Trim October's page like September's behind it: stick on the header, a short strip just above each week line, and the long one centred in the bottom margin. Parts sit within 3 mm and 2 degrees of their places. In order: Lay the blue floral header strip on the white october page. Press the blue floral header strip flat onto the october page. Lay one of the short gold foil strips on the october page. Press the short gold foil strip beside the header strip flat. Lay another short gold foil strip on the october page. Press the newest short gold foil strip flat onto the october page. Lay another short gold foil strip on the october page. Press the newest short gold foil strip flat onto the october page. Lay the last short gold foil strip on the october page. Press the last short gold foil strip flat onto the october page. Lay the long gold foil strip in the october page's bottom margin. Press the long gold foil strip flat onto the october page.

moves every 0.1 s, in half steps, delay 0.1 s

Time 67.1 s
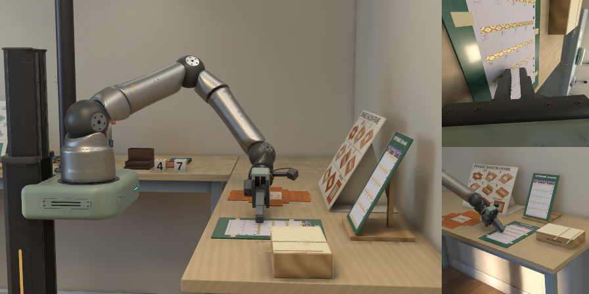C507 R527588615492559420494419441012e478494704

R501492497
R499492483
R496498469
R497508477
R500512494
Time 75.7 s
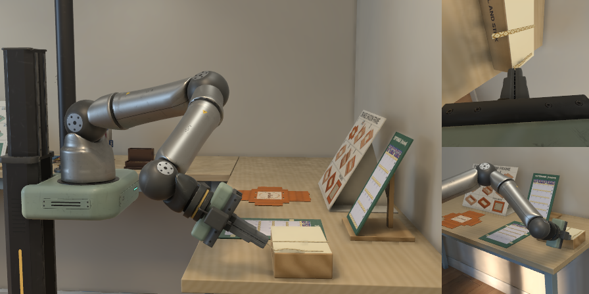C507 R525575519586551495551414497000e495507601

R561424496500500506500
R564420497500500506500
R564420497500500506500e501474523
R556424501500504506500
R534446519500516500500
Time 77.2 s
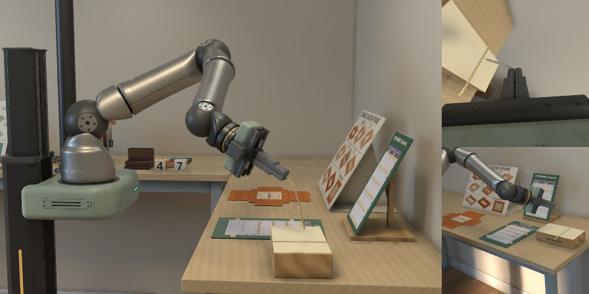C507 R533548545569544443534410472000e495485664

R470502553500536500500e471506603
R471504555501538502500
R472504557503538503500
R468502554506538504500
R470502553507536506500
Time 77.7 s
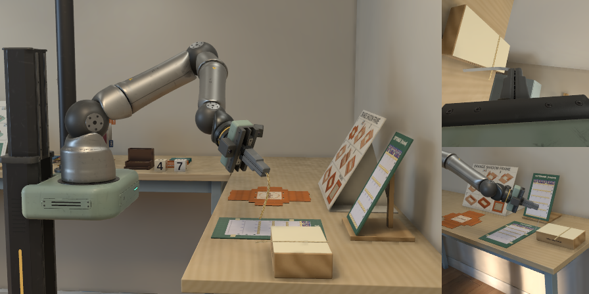C507 R525549559548545425524411462000e487484685

R473502555509536505500
R472504553510536504500
R474508552512536504500
R476514553514536503500
R485528552514534503500
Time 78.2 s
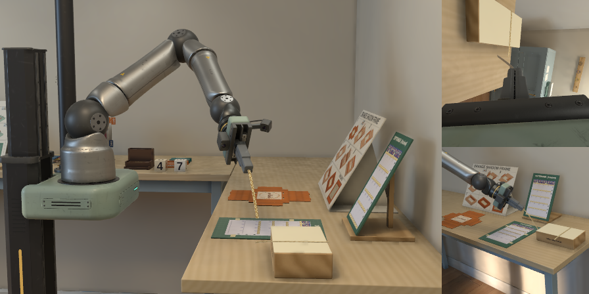C507 R517550574519553418511415448000e473474694

R493542551513532501500
R499550546511528500500
R502550542511524500500
R506540545509516501500
R506528547504508500500
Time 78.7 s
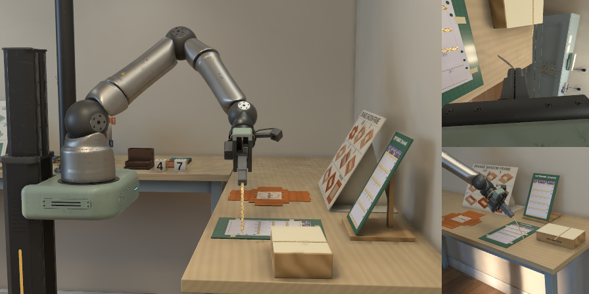C507 R515561588495563422496422437000e473473694

R505522550
R505520548
R504518542
R506516534
R503510518
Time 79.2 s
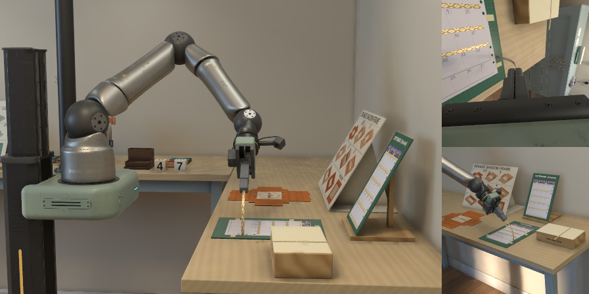C507 R516567601493564424493423436000e471477699

hold
hold
R500500500
R501502502
R503506512
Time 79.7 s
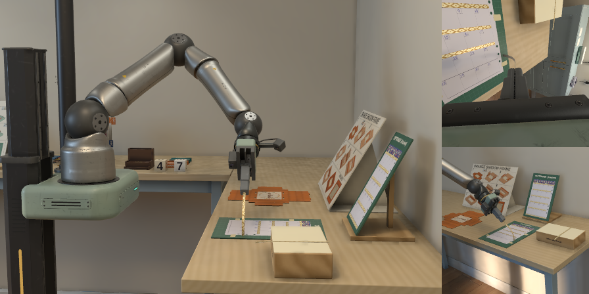C507 R517569603492564424494423436000e471478701

R503512523
R502520532
R504526535
R504528535
R502528532
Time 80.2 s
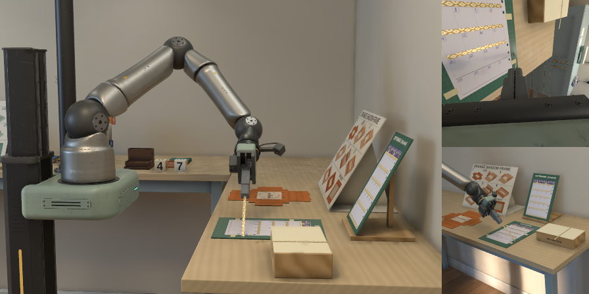C507 R517573609493564424494423436000e470480704

R503528529
R505530528
R504528524
R501526519
R502524516
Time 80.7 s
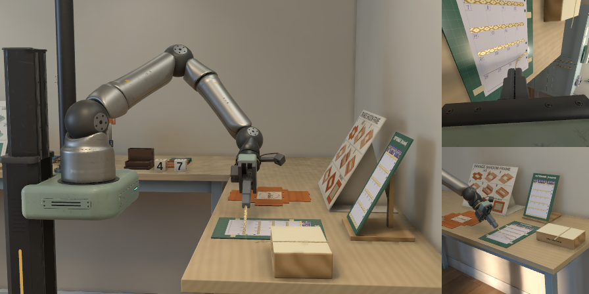C507 R518581618492564424494423436000e469487709

R502522514
R500520511
R500516506
R501514502
R500510500
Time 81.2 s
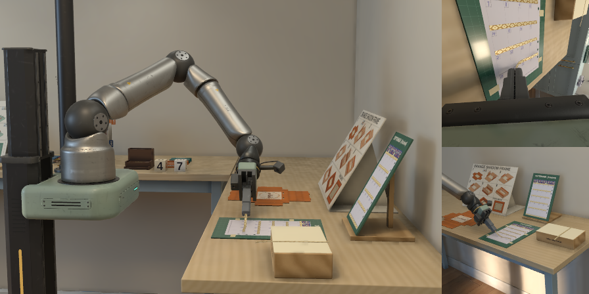C507 R519587621493564424493423436000e470491710

R500506500
hold
hold
hold
R499500498500500500513
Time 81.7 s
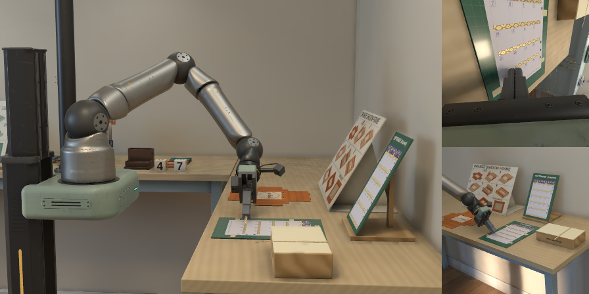C507 R519588621492564424494423436000e471491710

hold
hold
hold
R500500504
R502500510
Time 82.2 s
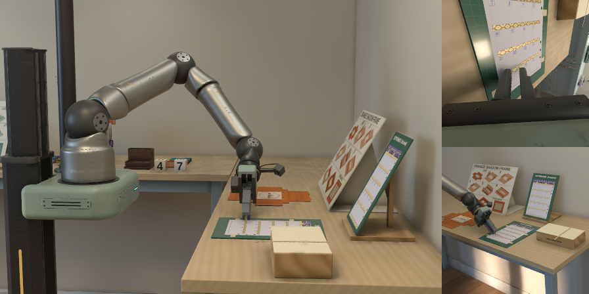C507 R518588621492564424494423436013e471491710

R502500516
R502498521
R503494518
R502490510
R501490502
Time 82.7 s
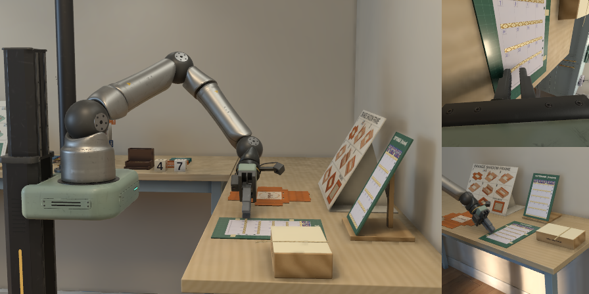C507 R519587625493564424494423436013e469491711

hold
hold
hold
R499504481492500501500
R496508465486500502500
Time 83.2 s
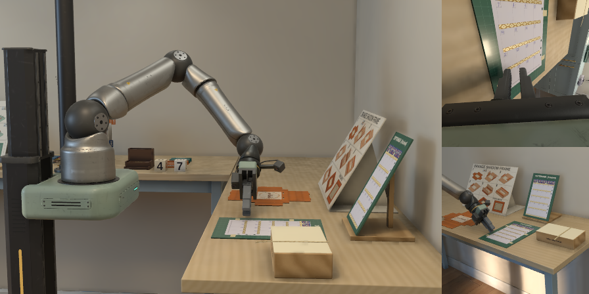C507 R519586624492564423494423437013e468490711

R498514475
R499516492
R499504498498500501500
R498492496
R497492482500500500500
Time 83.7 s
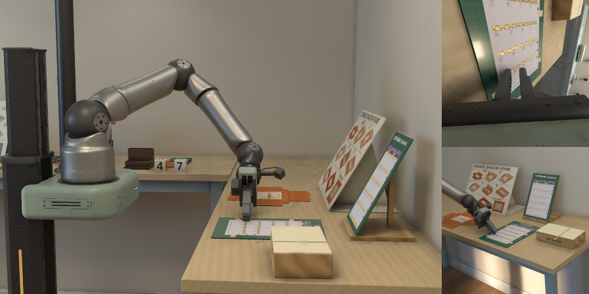C507 R519588620492559419494419442013e470496713

R496498469
R499508477
R500512494
R500502500
R498494496
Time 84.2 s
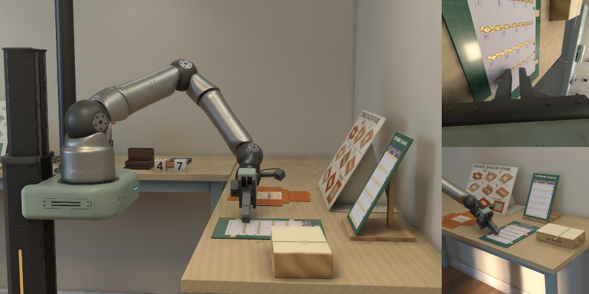C507 R518588616492559419494419442012e472497711

R497494482
R496498469
R499508477
R500512494
R501502502
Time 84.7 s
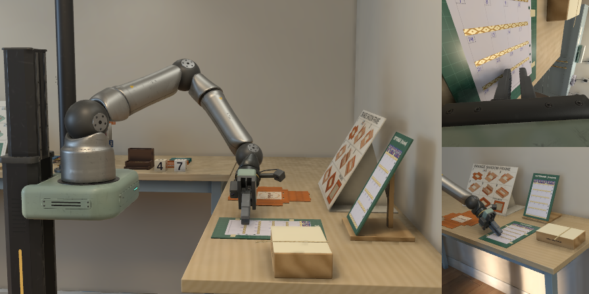C507 R517588611492559419494419442012e474497709

R501492497
R499492483
R496498469
R497508477
R500512494
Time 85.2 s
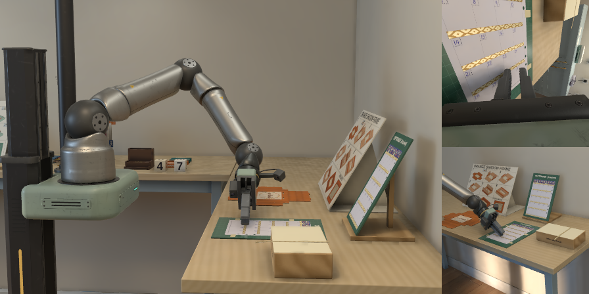C507 R517588607492559419494419442013e476496708

R500502500
R498492496
R498492484
R497500471
R496510476
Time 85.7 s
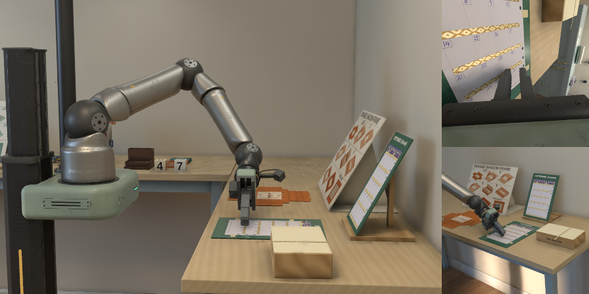C507 R517587604492559419494419442013e477496707

R499512492
R500500500
R498492496
R498494484
R499500470
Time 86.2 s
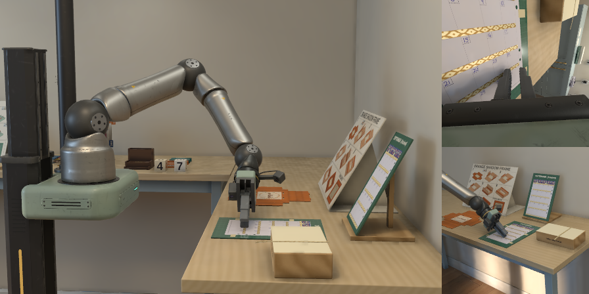C507 R516588601492559419494419442013e479497705

R499508477
R499510492
R500500500
R498494496
R497494482
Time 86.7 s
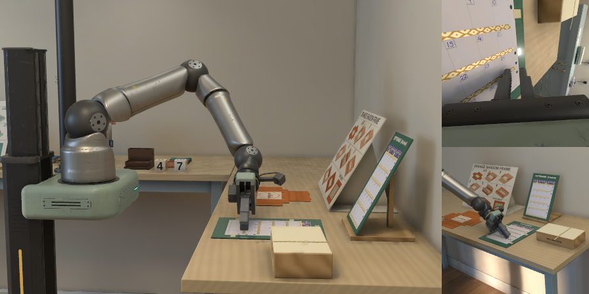C507 R516588597492559419494419442013e481497703

R499498470
R499506477
R500510494
R500508500
hold
